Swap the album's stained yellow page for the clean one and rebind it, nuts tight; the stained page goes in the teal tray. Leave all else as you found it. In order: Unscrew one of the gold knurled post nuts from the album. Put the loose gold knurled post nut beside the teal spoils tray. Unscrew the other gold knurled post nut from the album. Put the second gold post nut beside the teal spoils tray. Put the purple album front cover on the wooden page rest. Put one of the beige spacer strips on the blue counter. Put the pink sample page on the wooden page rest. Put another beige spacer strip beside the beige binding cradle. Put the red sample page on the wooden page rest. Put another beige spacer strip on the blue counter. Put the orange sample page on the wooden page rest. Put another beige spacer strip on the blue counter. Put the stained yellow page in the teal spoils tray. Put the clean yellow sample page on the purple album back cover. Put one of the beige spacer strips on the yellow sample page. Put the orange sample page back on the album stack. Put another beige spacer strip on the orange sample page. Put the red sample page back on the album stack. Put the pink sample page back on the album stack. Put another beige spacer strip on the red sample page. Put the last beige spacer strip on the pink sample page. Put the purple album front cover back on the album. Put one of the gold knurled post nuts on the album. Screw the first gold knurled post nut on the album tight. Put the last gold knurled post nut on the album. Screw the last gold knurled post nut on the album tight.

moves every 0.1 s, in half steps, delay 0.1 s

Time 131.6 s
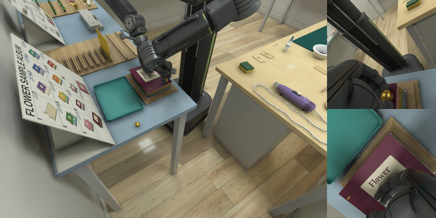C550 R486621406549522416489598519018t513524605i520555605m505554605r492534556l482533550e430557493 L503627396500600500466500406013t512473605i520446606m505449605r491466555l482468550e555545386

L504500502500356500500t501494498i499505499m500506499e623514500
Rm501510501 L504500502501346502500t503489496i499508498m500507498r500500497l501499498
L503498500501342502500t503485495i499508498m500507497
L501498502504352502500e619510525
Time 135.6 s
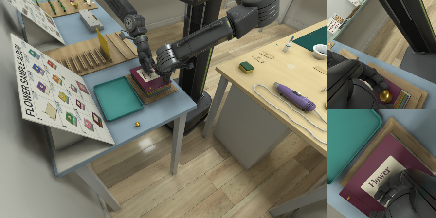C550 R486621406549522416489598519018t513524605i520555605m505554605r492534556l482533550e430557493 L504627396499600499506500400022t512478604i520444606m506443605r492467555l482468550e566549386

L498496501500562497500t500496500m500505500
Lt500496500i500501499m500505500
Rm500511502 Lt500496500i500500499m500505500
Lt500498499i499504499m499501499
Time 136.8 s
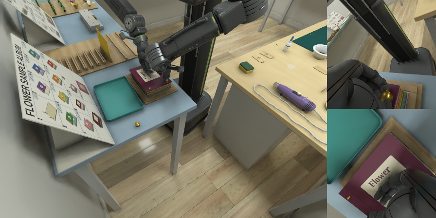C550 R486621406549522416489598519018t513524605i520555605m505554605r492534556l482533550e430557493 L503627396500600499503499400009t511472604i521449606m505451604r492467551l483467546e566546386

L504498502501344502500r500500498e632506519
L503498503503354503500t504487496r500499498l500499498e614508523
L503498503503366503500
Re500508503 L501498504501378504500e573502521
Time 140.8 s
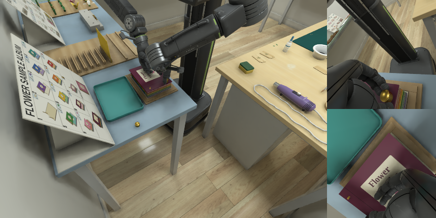C550 R486621406549522416489598519018t513524605i520555605m505554605r492534556l482533550e430557493 L503627396499600500474500403018t512476604i520446605m505445605r492466555l482467550e557547386

Rm500509501 L502498499t500496500i500500499m500504500
L502498499499470498500t500501500m500504500e513496497
L502500499499420498500m500504501
L503500500499378498500t501496499i499503500m500500499
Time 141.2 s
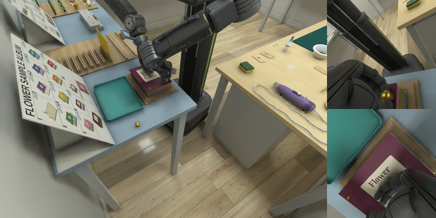C550 R486621406549522416489598519018t513524605i520555605m505554605r492534556l482533550e429557493 L503627396499600500463500407013t512473605i521446605m505449605r492466555l482467550e554545386

L503500500500356500500t501490497i499506499m500502498r500500499l500500499
L504498502503346500500t502485496i499507498m500505497r500500497l500500498
L504498502501344502500i499506498l501500498e635510519
L503496503501352502500l501499498
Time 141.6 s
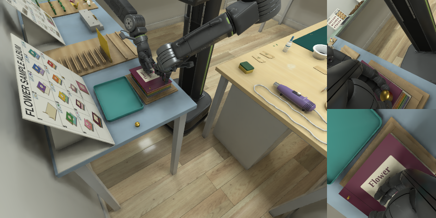C550 R486621406549522416489598519018t513524605i520555605m505554605r492534556l482533550e429557493 L503627396501600499532499405010t511472604i520448605m505450605r492466554l482467549e570545386

L503496503501368502500t504488496r500500498l501499498
L501496504501380504500i499506498r500500498l500500498e569494523
Re500510503 L500498506501392504500i498507498r500500498l500500498e558504519
L499496508501398504500
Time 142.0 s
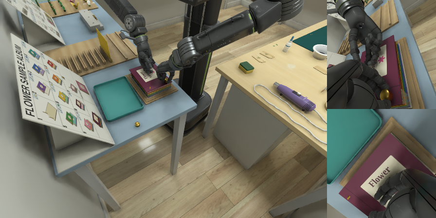C550 R486621406549522416489598519018t513524605i520555605m505554605r492534556l482533550e430557493 L504627395502600499589497454009t511470604i521448605m505450605r492466551l483467546e586545390

Rm500510501 L499498508501402504500t504489496r500500498l500500498
L498498507500394503500
L497496505498380504500
L494496505498364504500t505489496i499507498m500504498r500499499l500499499
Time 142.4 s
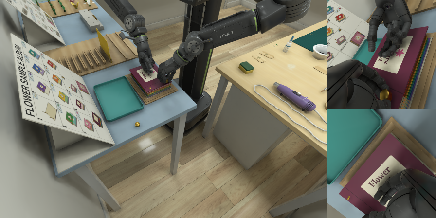C550 R486621406549522416489598519018t513524605i520555605m505554605r492534556l482533550e429557493 L505627396503600501599497516009t510470604i520448605m505450605r492466549l482467544e593549392

Rm501510501 L494496505497352505500
L493496504495358507500e411538476
L492496506497380505500e398522476
L489498509497402503500t506488496r500499499l500499499e371460468
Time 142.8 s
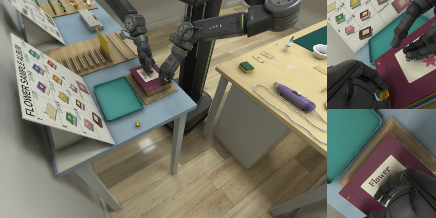C550 R486621406549522416489598519018t513524605i520555605m505555605r492534556l482533550e430557493 L504627396501600502560498580009t510471604i520448605m505451604r492465548l482466543e582555389

Re500508503 L491496508498418501500e345408475
L494496502496430498500t505492498i499505499m500504499e341386486
L497494497496450498500t501499500i500502500m500504499l500501501e381408499
Lt499502500i500499500m500503499r500501501
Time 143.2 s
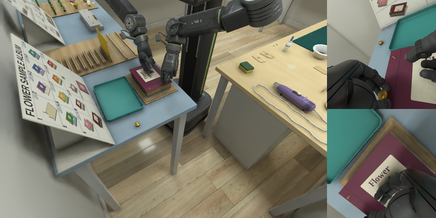C550 R486621406549522416489598519018t513524605i520555605m506555605r492534556l482533550e430557493 L504627397499600501519499598010t511470604i520449605m505447605r492464547l482465542e561542386

Lt499502500i500498500m500502499
L502498499499496498500t500502500i500497500m500501499
Lt500502500i500497500m500499499
Rm500509500 Lt500505500i500495500m500496499r500500501l501500501
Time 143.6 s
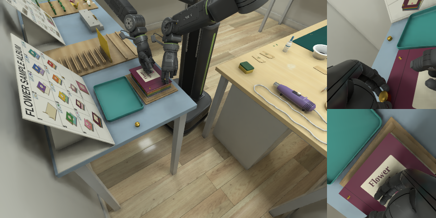C550 R486621406549522416489598519018t513524605i520555605m505555605r492534556l482533550e430557493 L504627397499600500511500599014t510474604i520447605m505447605r492465548l482466543e557539386

L498498501t501505500m501494500r500500502l500500502
Lt502504500m501496500r500501505l500501502
Ll500501505
Rm500510502 L501500502500518500500r500500502
